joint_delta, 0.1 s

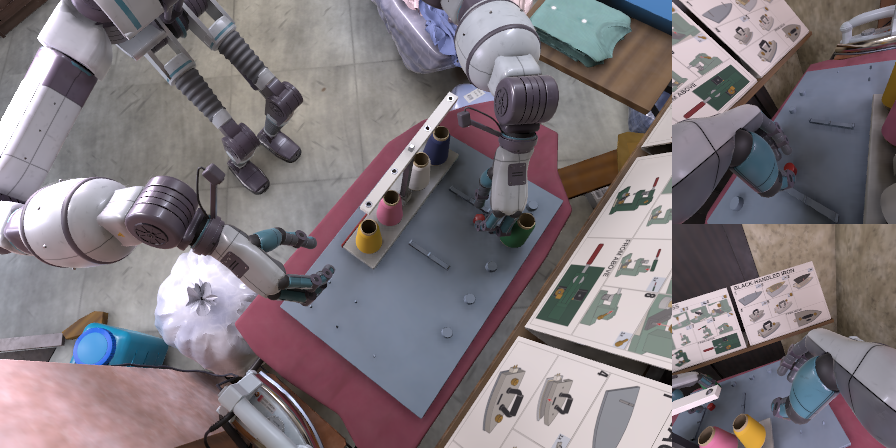R joints 95 73 -43 116 69 -56 83, 777 -312 1023, 30 66 -69, 91 -41 0, 39, tips 22 28 153, 34 87 154, 9 87 155. L joints 109 25 -60 73 74 -68 4, 934 17 860, -8 -11 -99, -77 63 -1, 26, tips 22 -34 153, 34 -81 154, 9 -81 154. Torso joints 276. Base. Camera 977 -396 1736, -28 20 -94, 74 67 -8

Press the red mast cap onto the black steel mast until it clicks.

R500500500500500500500501t499500500i500500500m500501499 L485501499501492513496501t499500500i500500500m500500500 B500500500
